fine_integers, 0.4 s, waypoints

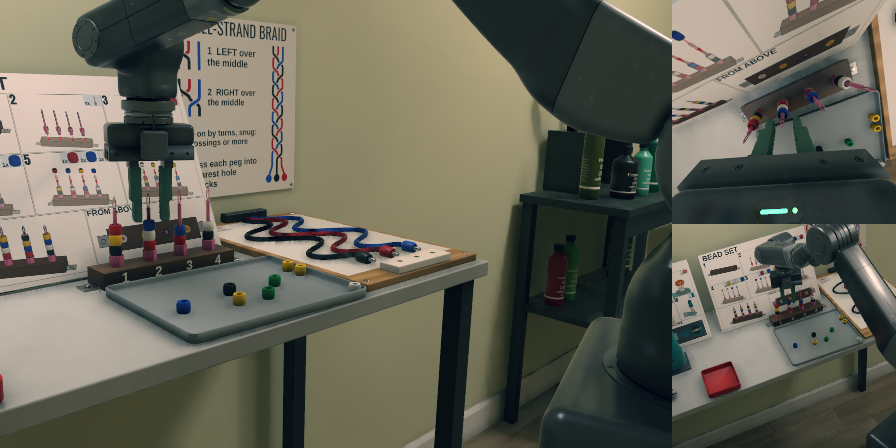R 744 -81 96, 0 0 -100, -57 -82 0, 25. Camera 96 579 272, 47 -86 -20, -88 -48 3
74360,-8079,9574,-29932,9458,-48,2541

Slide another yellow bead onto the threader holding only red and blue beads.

65470,-5923,10497,-30574,7011,47,2541
